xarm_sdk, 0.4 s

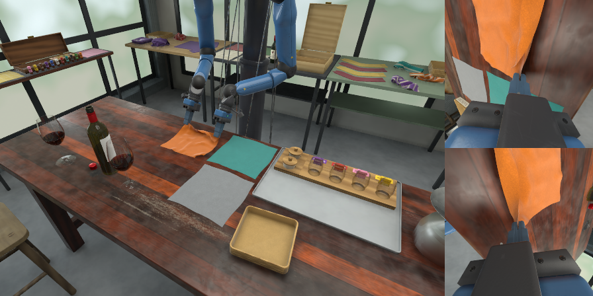R 385 -107 45, 52 0 -85, 85 0 52, 2. L 385 100 42, 52 0 -85, -85 0 -52, 2. Base. Camera 1207 756 724, -64 -49 -59, -60 80 -1
right.set_servo_cartesian([385.4, -107.4, 45.0, 148.6, 0.2, 90.0])
right.set_gripper_position(20)
left.set_servo_cartesian([384.9, 99.9, 42.0, -148.4, 0.0, -90.2])
left.set_gripper_position(21)
base.move(0.0, 0.0, 0.0)

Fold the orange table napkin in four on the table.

right.set_servo_cartesian([376.4, -107.7, 38.5, 148.2, 0.1, 90.0])
right.set_gripper_position(29)
left.set_servo_cartesian([376.3, 100.1, 36.9, -148.0, 0.0, -90.1])
left.set_gripper_position(38)
